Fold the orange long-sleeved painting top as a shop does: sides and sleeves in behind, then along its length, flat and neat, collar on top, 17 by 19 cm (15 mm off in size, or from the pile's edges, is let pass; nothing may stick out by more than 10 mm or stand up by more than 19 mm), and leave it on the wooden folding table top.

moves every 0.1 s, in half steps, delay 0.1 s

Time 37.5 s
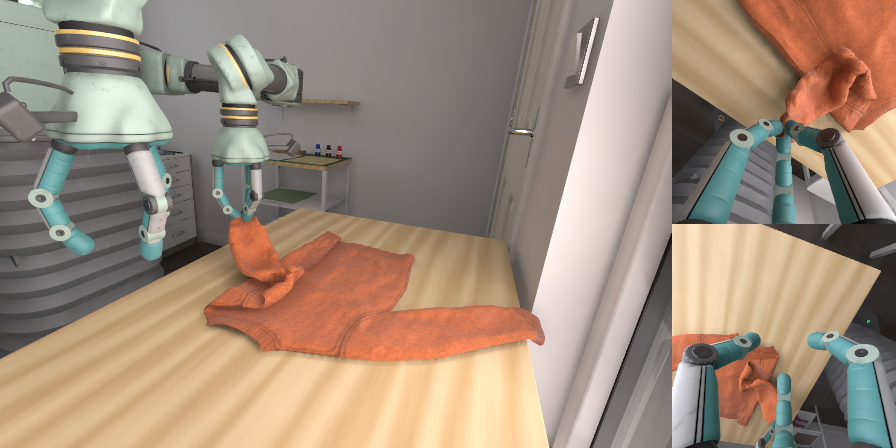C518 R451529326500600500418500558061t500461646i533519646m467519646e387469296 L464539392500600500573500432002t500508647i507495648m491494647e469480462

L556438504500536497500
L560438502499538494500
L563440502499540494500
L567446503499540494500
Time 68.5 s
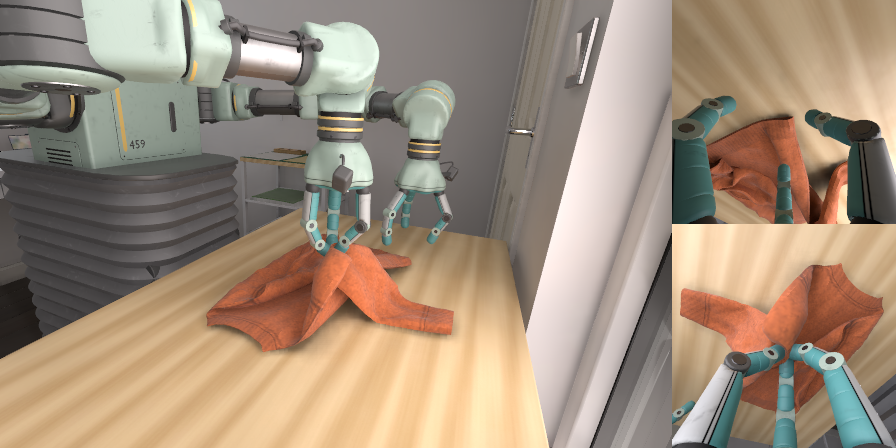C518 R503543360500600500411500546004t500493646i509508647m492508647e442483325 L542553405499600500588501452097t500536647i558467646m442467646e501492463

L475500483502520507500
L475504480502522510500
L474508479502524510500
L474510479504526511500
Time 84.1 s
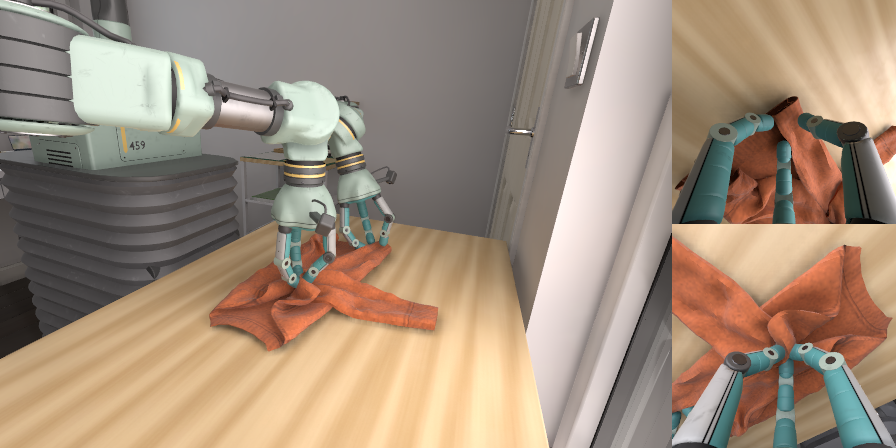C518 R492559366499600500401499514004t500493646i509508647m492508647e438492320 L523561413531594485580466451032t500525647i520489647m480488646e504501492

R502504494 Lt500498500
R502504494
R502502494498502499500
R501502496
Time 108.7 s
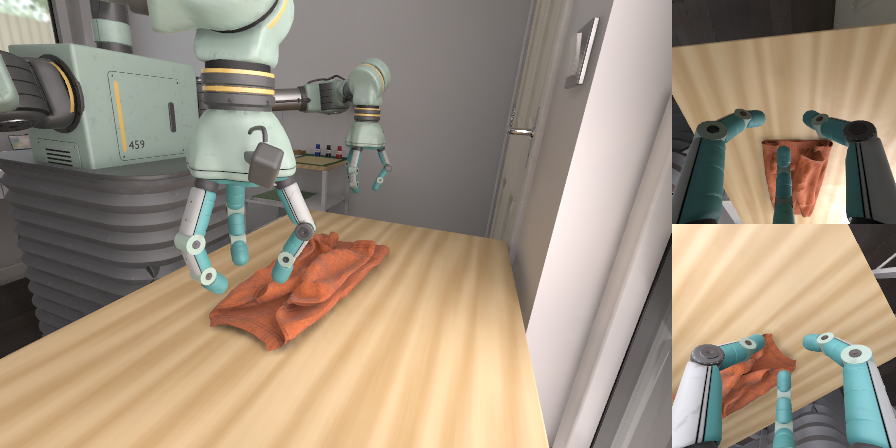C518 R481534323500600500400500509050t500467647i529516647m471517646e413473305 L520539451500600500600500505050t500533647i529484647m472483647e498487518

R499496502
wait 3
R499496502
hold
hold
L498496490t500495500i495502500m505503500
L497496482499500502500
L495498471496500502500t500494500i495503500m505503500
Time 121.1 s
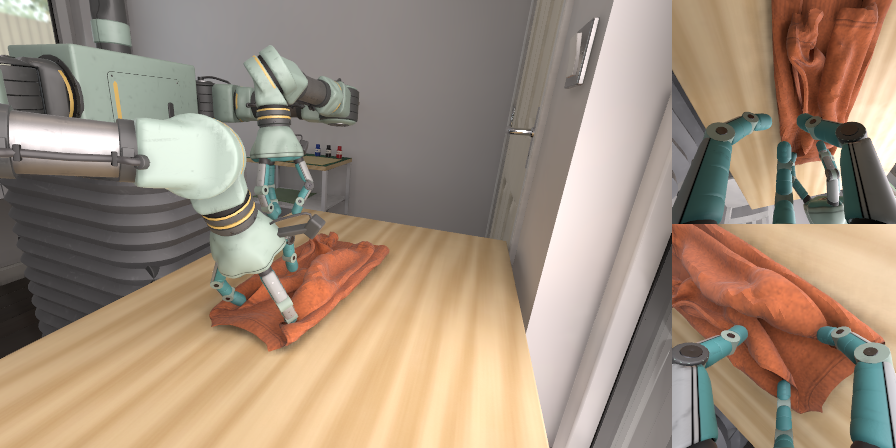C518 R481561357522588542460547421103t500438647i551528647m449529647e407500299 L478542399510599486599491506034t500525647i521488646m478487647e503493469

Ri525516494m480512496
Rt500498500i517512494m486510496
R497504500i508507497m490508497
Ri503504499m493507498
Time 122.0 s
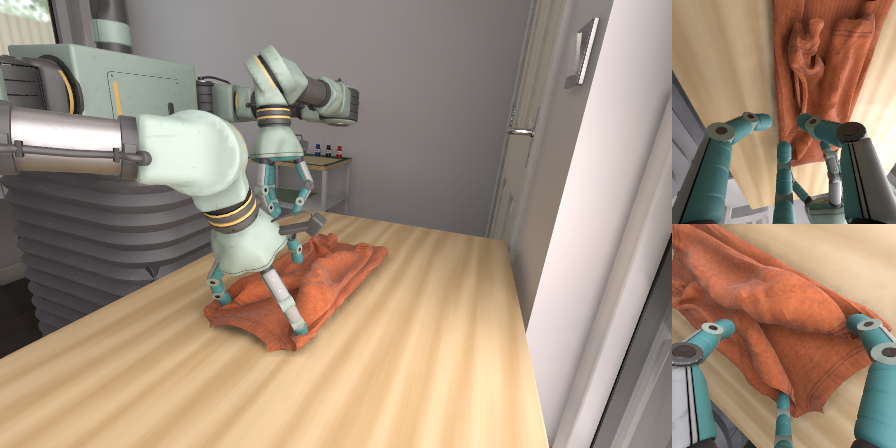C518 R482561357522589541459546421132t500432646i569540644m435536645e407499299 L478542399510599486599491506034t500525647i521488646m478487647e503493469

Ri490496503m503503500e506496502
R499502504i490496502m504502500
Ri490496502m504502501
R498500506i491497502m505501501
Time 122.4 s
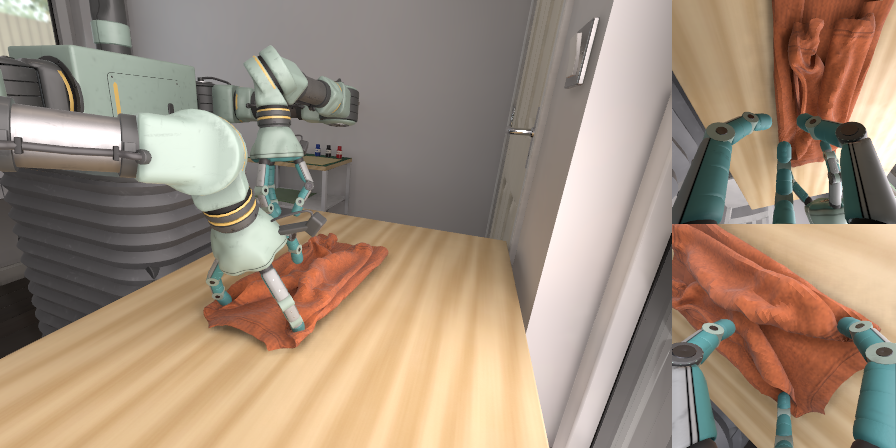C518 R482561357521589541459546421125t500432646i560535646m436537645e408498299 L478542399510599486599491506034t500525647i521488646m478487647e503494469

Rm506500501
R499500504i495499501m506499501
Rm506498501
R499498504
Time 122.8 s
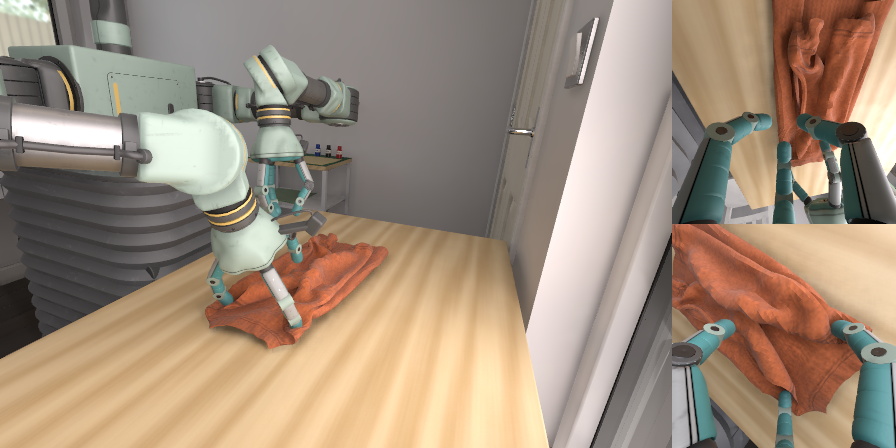C518 R482561357521589541459546421120t500432646i557533647m440536646e408498299 L478542399510599486599491506034t500525647i521488646m478487647e503494469

R499498504i498500500m505498501
hold
R501498506i500501500m503499501
R501496506m501499501
Ri501501500
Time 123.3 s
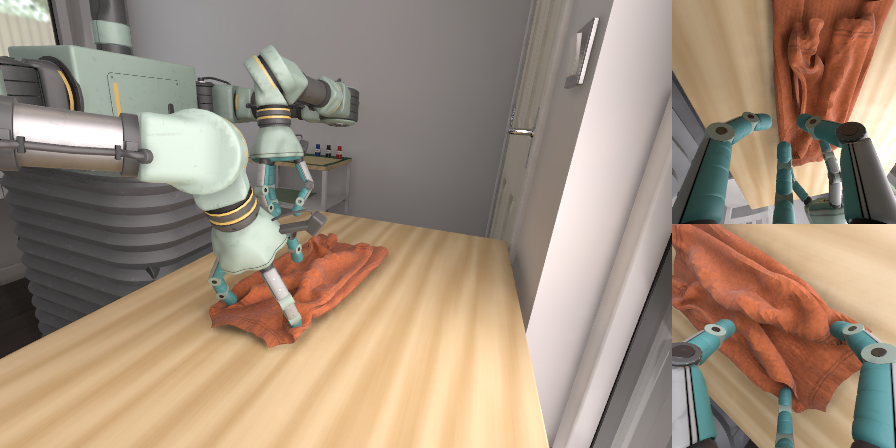C518 R482560358521588541459547421117t500432646i556534647m443535647e408498300 L478542399510599486599491506034t500525647i521488646m478487647e503494469

Ri501501500m500499501
R500496503i502501499
Ri502500500m499499500
hold
Ri502500500
Rm499500499
hold
R497494503t500509500i494496499m505497499
R497486500t500513500i490494500m510494500
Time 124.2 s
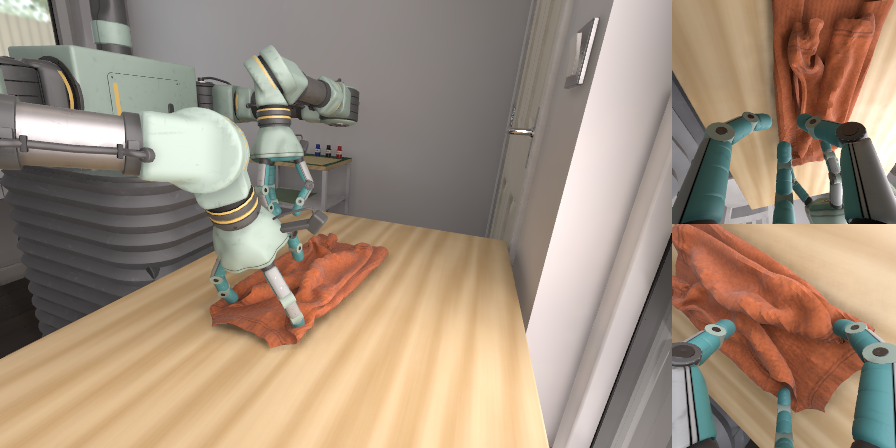C518 R482560358521588542459547422119t500432646i559534647m442534647e408498300 L478542399510599486599491506034t500525647i521488646m478487647e503494469

R496476499i490494500m510494500
R497468497t500506500i489494500m511494500
R497464497t500503500i489494500m510494500
R495464496t500504500i489494500m511494500
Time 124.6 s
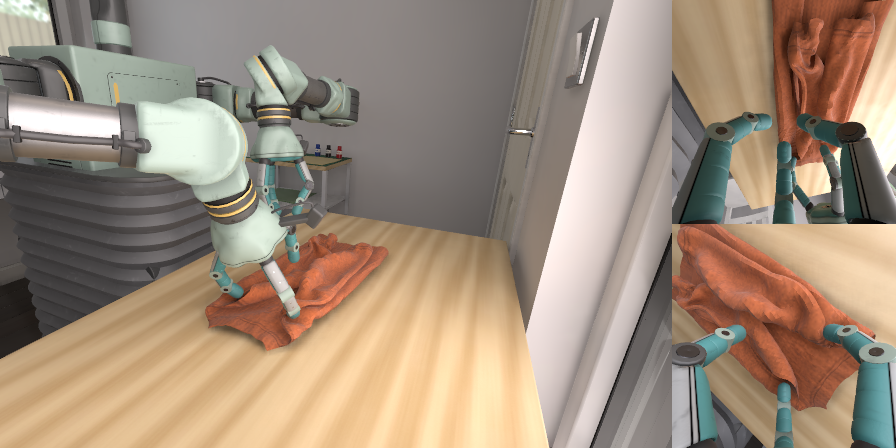C518 R482557357521588542459547422091t500445646i546527646m454526646e407496299 L478542399510599486599491506034t500525647i521488646m478487647e503494469

R495466496500498500500t500506500i490494500m510494500
R497472495497492500500t500508500i490494500m510494500
R498480496493486499500t500511500i490494500m510494500
R498486496488478498500t500512500i490494500m510494500
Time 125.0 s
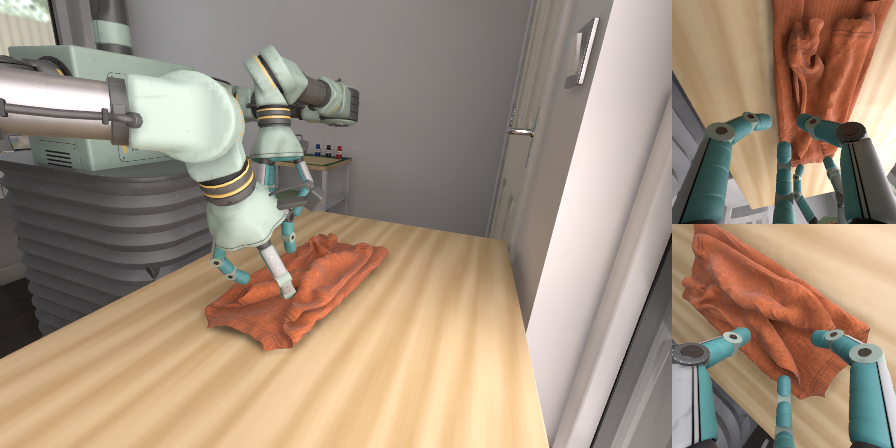C518 R481551356520589541462546420064t500454647i533519647m468519647e407493299 L478542399510599486599491506034t500525647i521488646m478487647e503494469

R500488497486472499500t500512500i496497500m504497500
R503490497483468499500t500512500i496498500m504498500
R504490495482464501500t500502500i496498499m504498499
R505490494482464501500t500510497i483490494m517490494
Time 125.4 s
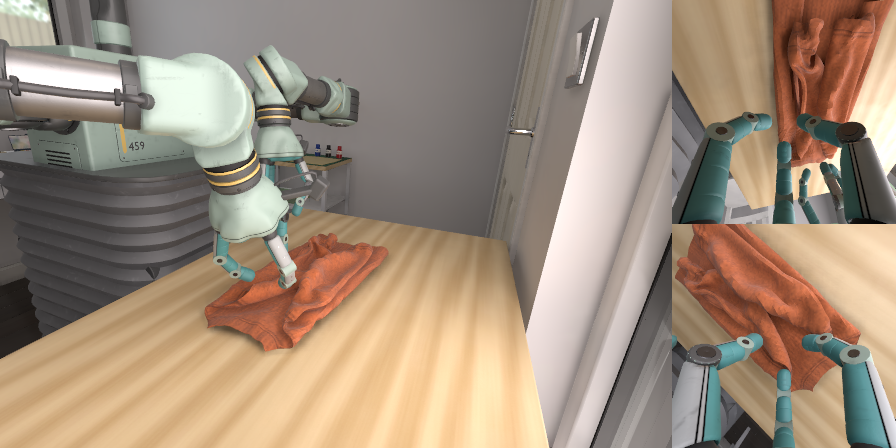C518 R481550355515592537476539411047t500468647i527515647m473515647e411490301 L478542399510599486599491506034t500525647i521488646m478487647e503494469

R507490495482464501500t500503500i499499500m501499500
R508490493481464498500t500512497i490494496m510494496
R508492493481464498500t500499502i506504503m493504503
R511492493481464498500t500499501
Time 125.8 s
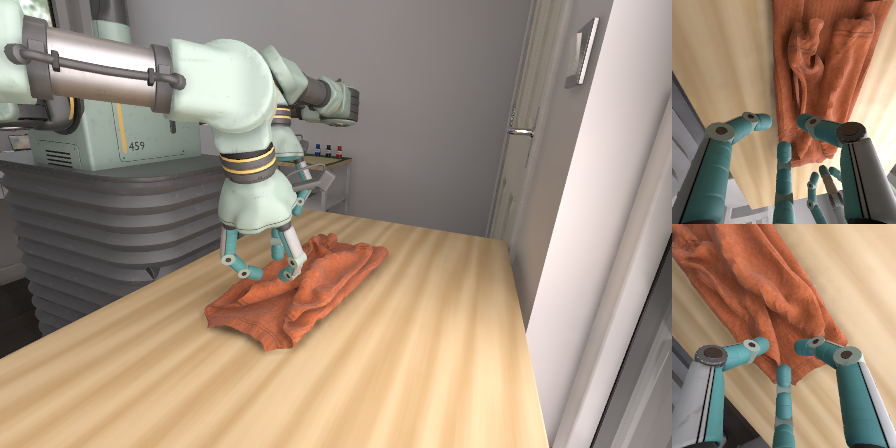C518 R482549353508595529496529405027t500476645i518510644m483510644e416485304 L478542399510599486599491506034t500525647i521488646m478487647e503494469

R512494492482464501500
R513492493483464499500m497502501
R515494491483466499500
R516494493483468499500
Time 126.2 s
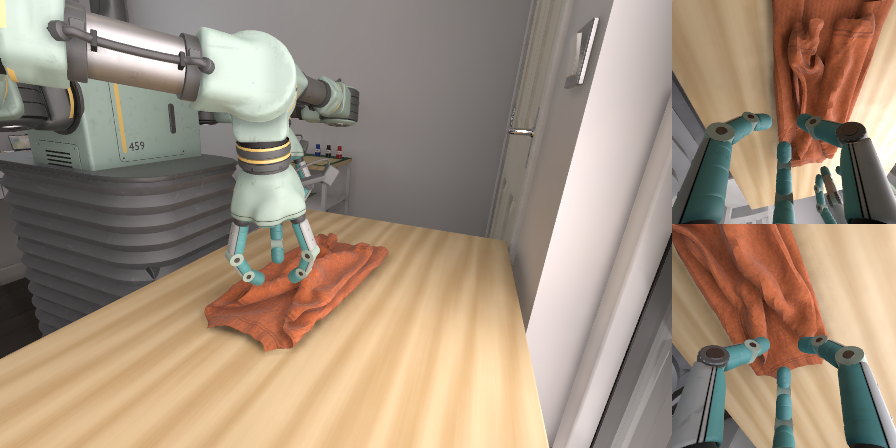C518 R484548351503598520517519403039t500473646i524514647m476514647e421481308 L478542399510599486599491506034t500525647i521488646m478487647e503494469

R516496493483468499500
R515496494483470499500
R515494494486472499500
R514496496486474499500
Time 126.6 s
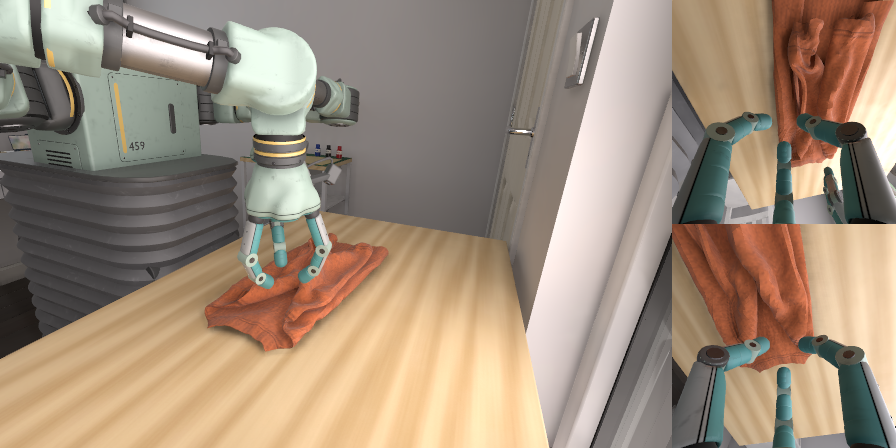C518 R487548350501599511535510407039t500473646i524514647m476514647e425478311 L478542399510599486599491506034t500525647i521488646m478487647e503494469

R515496494487476500500
R514496496488478498500
R513496497490480500500
R510498498493484499500
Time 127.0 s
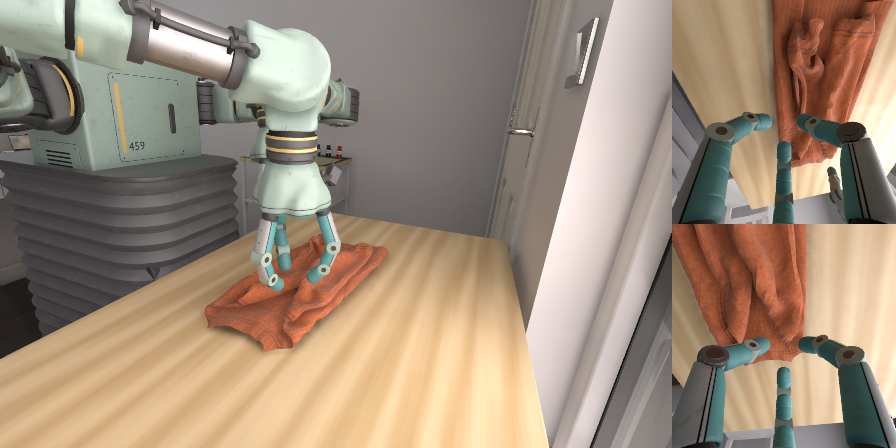C518 R490548348500600504548503412039t500473646i524514647m476514647e429476314 L478542399510599486599491506034t500525647i521488646m478487647e503494469

R507498498494488501500
hold
hold
R499498502498500499500
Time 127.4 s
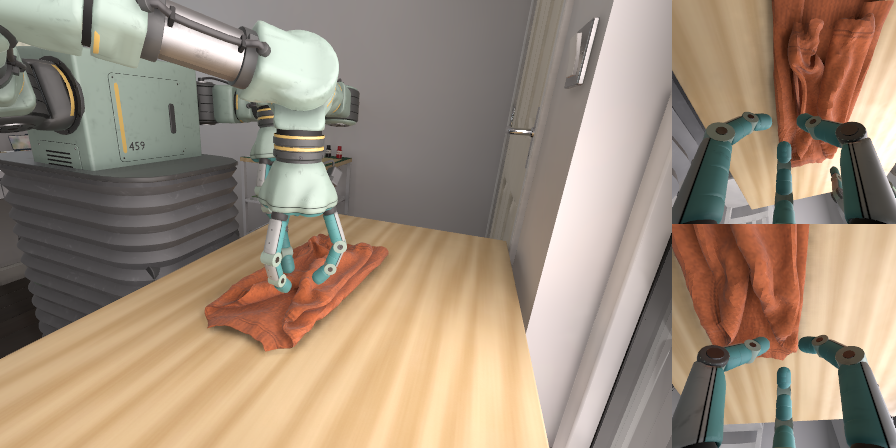C518 R491548348499600501554501416039t500473646i524514647m476514647e430475316 L478542399510599486599491506034t500525647i521488646m478487647e503494469

hold
hold
hold
Rt500511502i493496501m488507500
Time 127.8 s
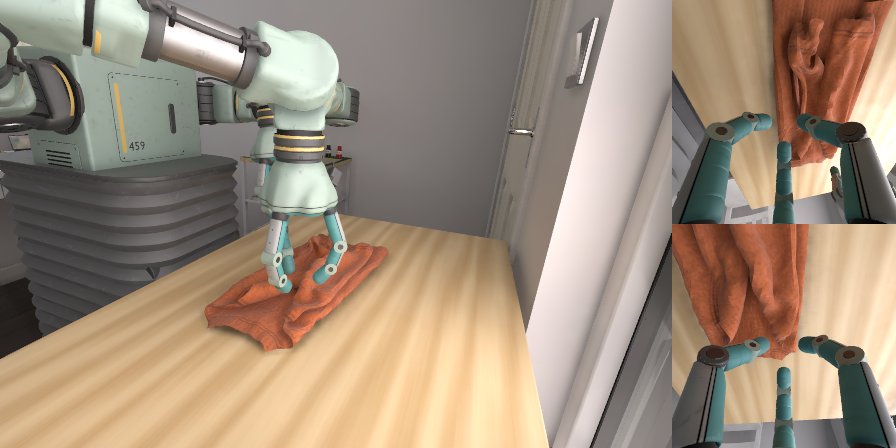C518 R491548347500600500554500416039t500473646i524514647m476514647e430475316 L478542399510599486599491506034t500525647i521488646m478487647e503494469

hold
Rt500513501i493496502m488507500
Rt500510499i491495500m493504500
Rt500507498i491494498
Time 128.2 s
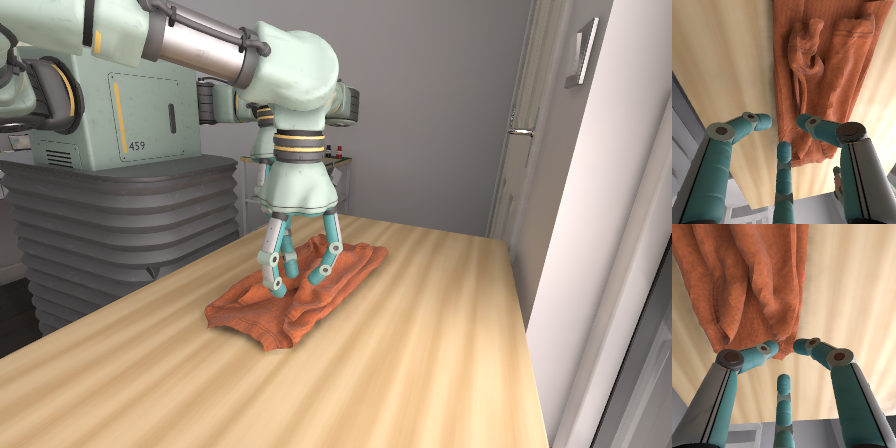C518 R491548347500600500554500416034t500487648i516509649m463521647e430475316 L478542399510599486599491506034t500525647i521488646m478487647e503494469

hold
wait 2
Ri499500500
hold
hold
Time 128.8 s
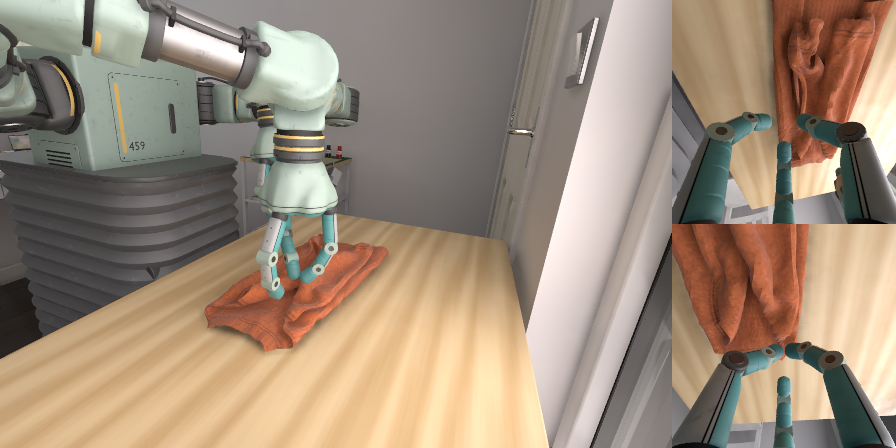C518 R491548347500600500554500416027t500491646i509505647m461522647e430475316 L478542399510599486599491506034t500525647i521488646m478487647e503494469

R497500497
R497506495
R496514489
R496520486501500498500
R497524485
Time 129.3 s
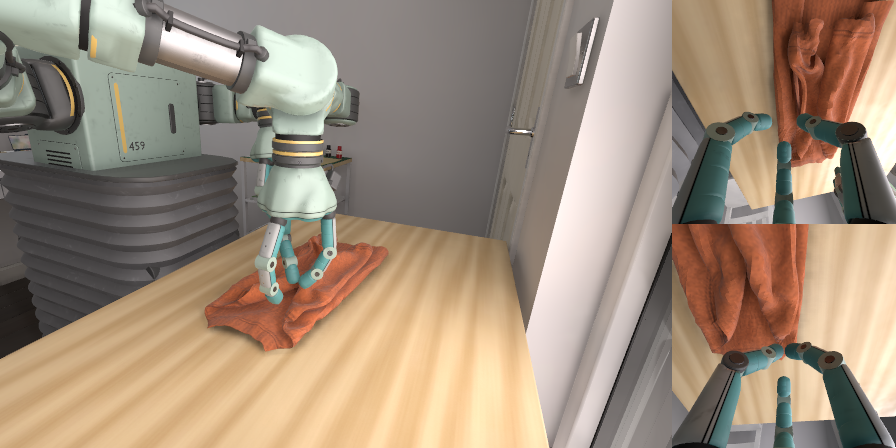C518 R491550346500600500554500416027t500491646i509505647m461522647e429477315 L478542399510599486599491506034t500525647i521488646m478487647e503494469

R495528483503500500500
R496530486503500500500
R496532489
R496532492501500498500
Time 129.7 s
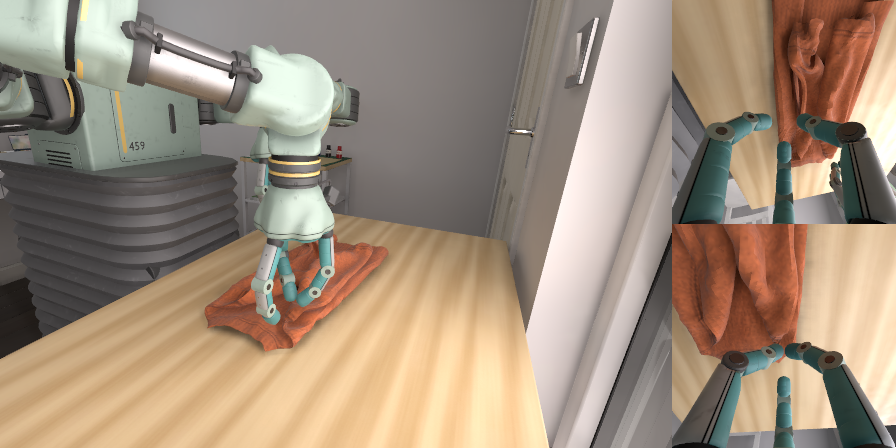C518 R491556343500600502554501416027t500491646i509505647m461522647e428481313 L478542399510599486599491506034t500525647i521488646m478487647e503494469

R497532495501500498500
R497532497
R497530500
R499524502
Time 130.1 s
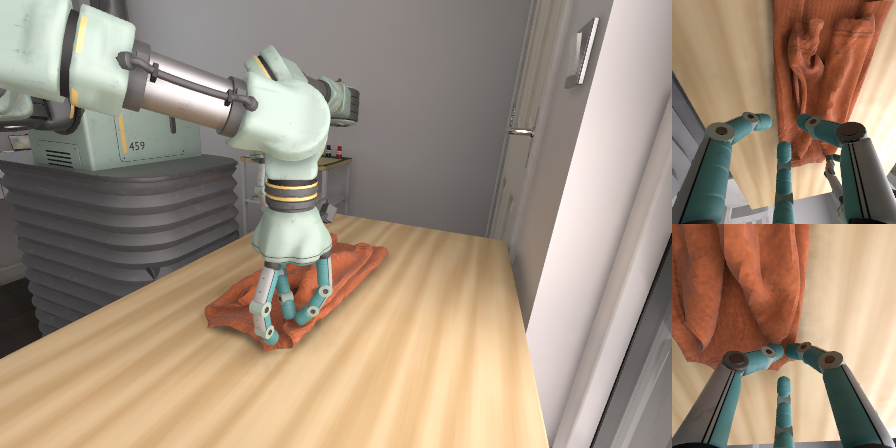C518 R490562342501600503554502416027t500491646i509505647m461522647e428484312 L478542399510599486599491506034t500525647i521488646m478487647e503494469

R499518502
R499510502
hold
hold
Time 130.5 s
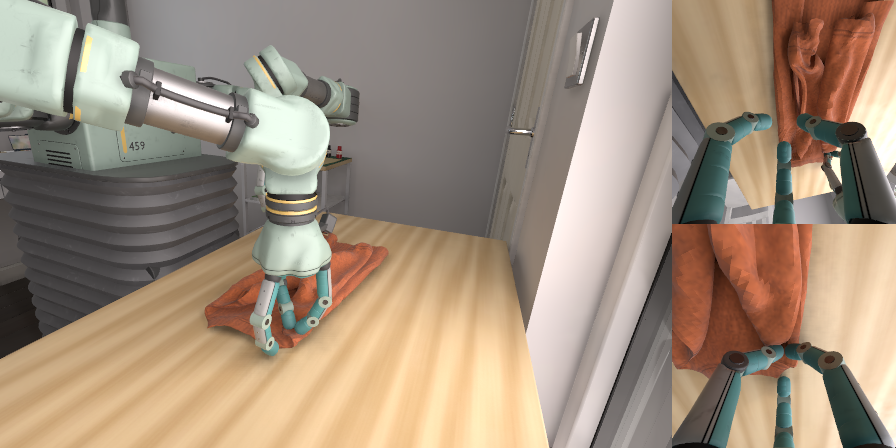C518 R491564342501600503554502416026t500491646i508505646m461522647e428486312 L478542399510599486599491506034t500525647i521488646m478487647e503494469

hold
R497500500503500500500
R497500500505500497500
hold
hold
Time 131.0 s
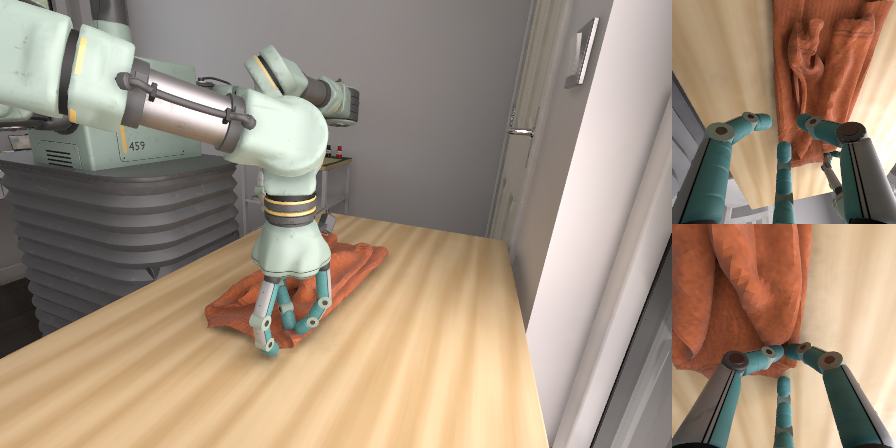C518 R490564342503600505554503416026t500491646i508505646m461522647e427487311 L478542399510599486599491506034t500525647i521488646m478487647e503494469

hold
Rm509495499
Rm511493500
Rm511494500
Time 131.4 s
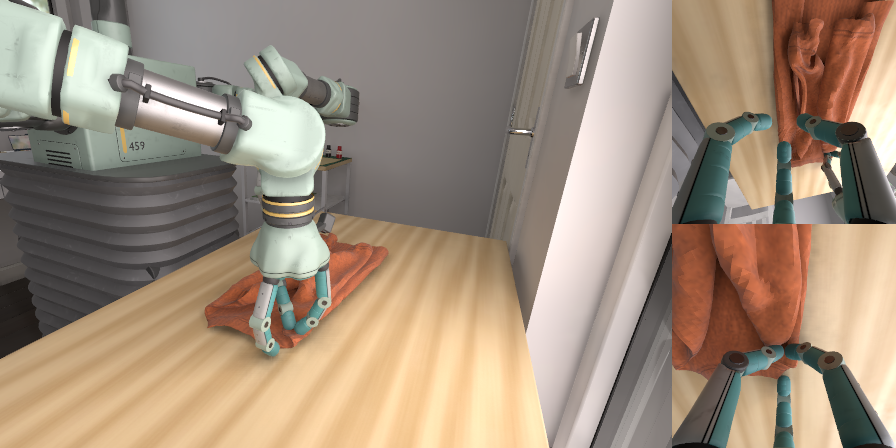C518 R490564342503600505554503416022t500491646i508505646m467519647e427487311 L478542399510599486599491506034t500525647i521488646m478487647e503494469

Rm511494500
hold
hold
hold
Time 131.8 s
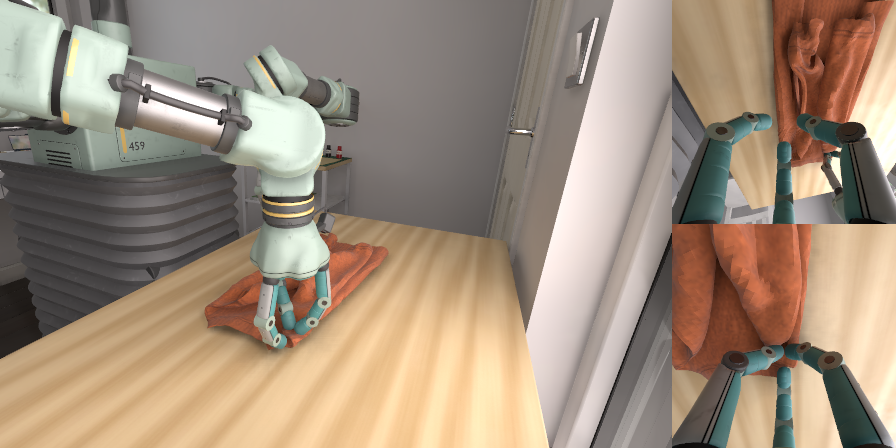C518 R490564342503600505554503416014t500491646i508505646m478513647e427487311 L478542399510599486599491506034t500525647i521488646m478487647e503494469

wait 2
Rt500503499i497498499m508495501
Rm511494498
Rm512493497
Rm513492495
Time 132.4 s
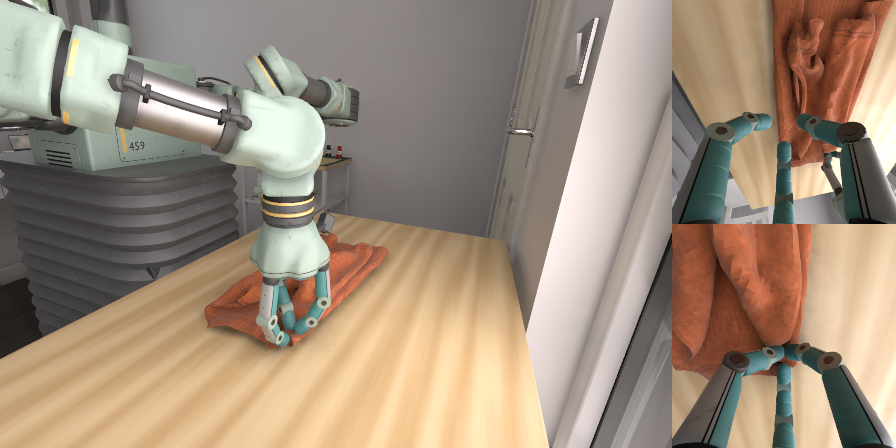C518 R490564342503600505554503416006t500493646i507504646m485509646e427487311 L478542399510599486599491506034t500525647i521488646m478487647e503494469

Rt500501500m512493495
Rm512493495
hold
hold
hold
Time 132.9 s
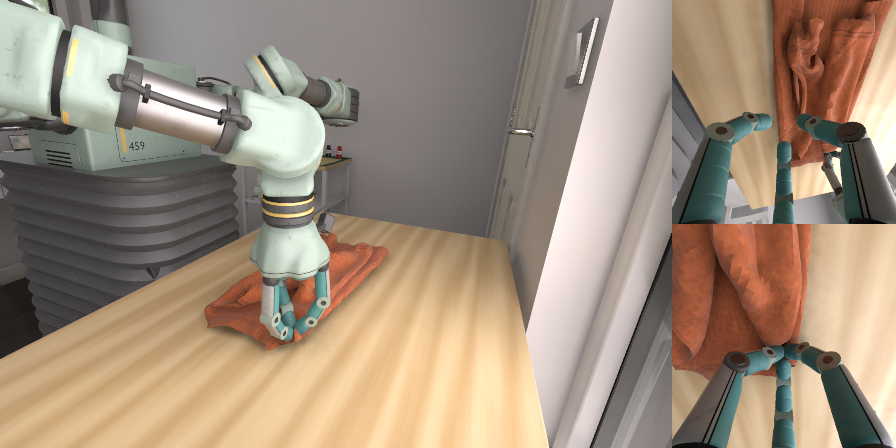C518 R490564342503600505554503416002t500492646i508503646m490505646e427487311 L478542399510599486599491506034t500525647i521488646m478487647e503494469

R499494504
R499488504
R499480504
R499476504
R499474504
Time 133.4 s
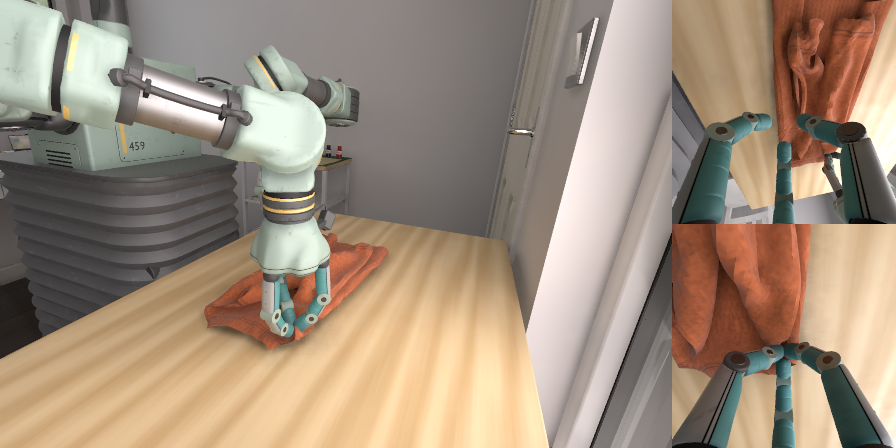C518 R491562342502600505554503416003t500492647i508503646m490505646e427485311 L478542399510599486599491506034t500525647i521488646m478487647e503494469

R499478504
R499484504
hold
hold
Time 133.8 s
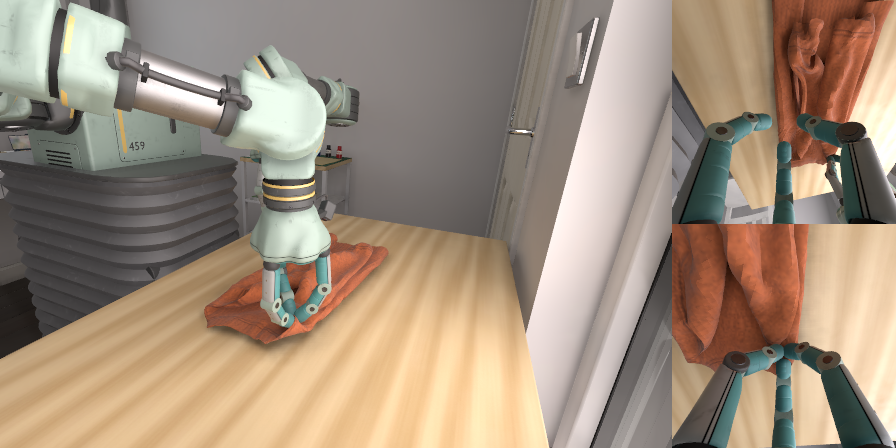C518 R491560343503600505554503416003t500491647i508503646m490505646e427484311 L478542399510599486599491506034t500525647i521488646m478487647e503494469

hold
R499494502502500504500
R500492503504500508500
R502488504507500513500
R503484505507500516500
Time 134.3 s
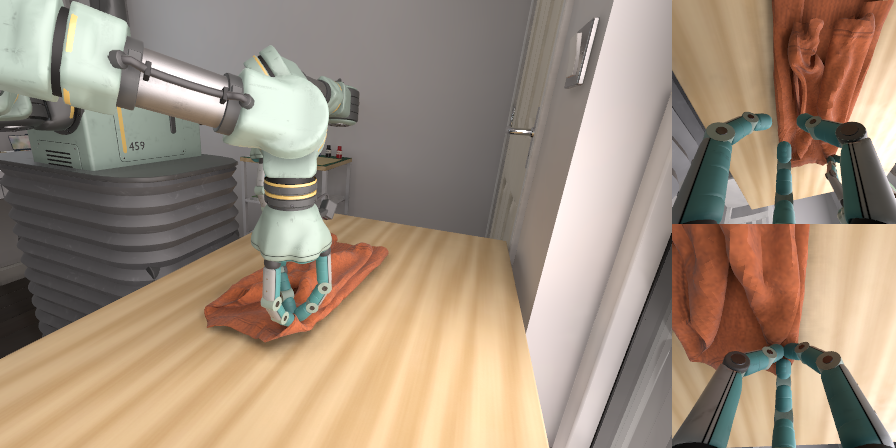C518 R491559343500600507554506416003t500491647i508503646m490505646e428484312 L478542399510599486599491506034t500525647i521488646m478487647e503494469

R505480507508500519500
R504478508509498520500
R504478508511498522500
R504480508511498522500
